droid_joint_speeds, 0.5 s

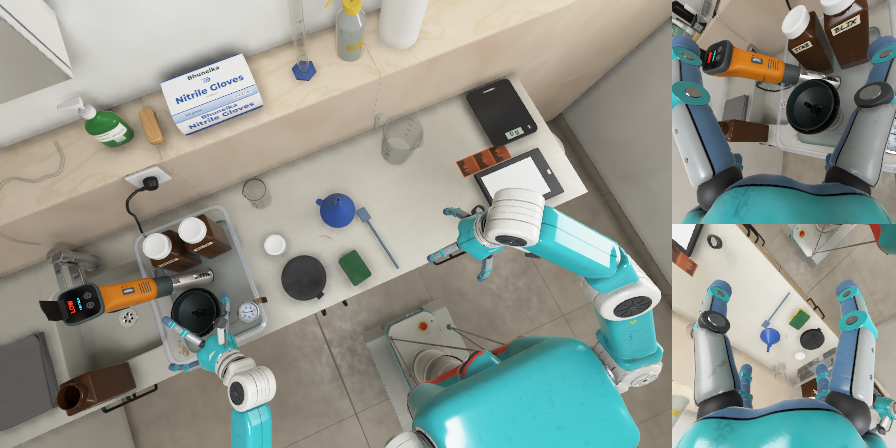R joints 144 19 -96 34 140 -115 -39, 419 1 427, 0 0 -100, 0 100 0, 126, tips 0 -73 123, 72 0 123, 0 72 123, -72 0 123. L joints 137 112 -120 113 -124 65 -26, 489 591 294, 73 47 -50, 54 -84 1, 126, tips 0 92 110, 92 0 111, 0 -91 111, -91 0 111. Torso joints 372. Camera 403 285 1150, 21 -9 -97, -40 -92 0

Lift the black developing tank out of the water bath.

[0.00, 0.00, 0.00, 0.00, 0.00, 0.00, 0.00, 0.00, 0.000, 0.000, 0.000, 0.000, 0.000, 0.000, 0.000, 0.000, 0.000, 0.000, 0.000, 0.000, -0.11, -0.01, -0.06, 0.01, -0.12, -0.13, 0.13, 0.00, 0.000, 0.000, 0.000, 0.000, 0.000, 0.000, 0.000, 0.000, 0.000, 0.000, 0.000, 0.000, 0.000]
